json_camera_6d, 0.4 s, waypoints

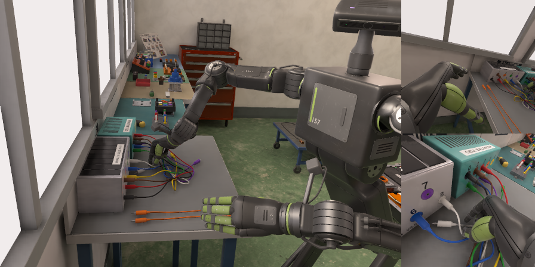R -189 119 1276, -38 91 17, -45 -35 82, 2, tips 15 34 124, 16 60 126, 6 43 74, -10 40 66, -22 39 59. L 66 163 730, -38 20 91, 92 18 34, 96, tips 15 12 123, 21 -106 124, 4 -106 125, -13 -107 122, -28 -104 102. Base. Camera 602, 6 -93 -36
{"right": {"position": [-0.189, 0.119, 1.276], "rotation": [-0.804, -0.236, -0.546, -0.454, -0.350, 0.819], "gripper": 0.002, "thumb": [0.015, 0.034, 0.124], "index": [0.016, 0.060, 0.126], "middle": [0.006, 0.043, 0.074], "ring": [-0.010, 0.040, 0.066], "little": [-0.022, 0.039, 0.059]}, "left": {"position": [0.066, 0.163, 0.730], "rotation": [0.094, -0.965, 0.247, 0.922, 0.178, 0.344], "gripper": 0.096, "thumb": [0.015, 0.012, 0.123], "index": [0.021, -0.106, 0.124], "middle": [0.004, -0.106, 0.125], "ring": [-0.013, -0.107, 0.122], "little": [-0.028, -0.104, 0.102]}, "base": [0.000, 0.000, 0.000]}

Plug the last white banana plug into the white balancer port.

{"right": {"position": [-0.189, 0.127, 1.278], "rotation": [-0.798, -0.240, -0.553, -0.462, -0.347, 0.816], "gripper": 0.000, "thumb": [0.015, 0.040, 0.124], "index": [0.017, 0.051, 0.125], "middle": [0.006, 0.043, 0.073], "ring": [-0.010, 0.040, 0.066], "little": [-0.021, 0.039, 0.059]}, "left": {"position": [0.066, 0.163, 0.729], "rotation": [0.093, -0.964, 0.247, 0.922, 0.177, 0.343], "gripper": 0.096, "thumb": [0.015, 0.012, 0.123], "index": [0.021, -0.106, 0.124], "middle": [0.004, -0.106, 0.125], "ring": [-0.013, -0.107, 0.122], "little": [-0.028, -0.104, 0.102]}, "base": [0.000, 0.000, 0.000]}
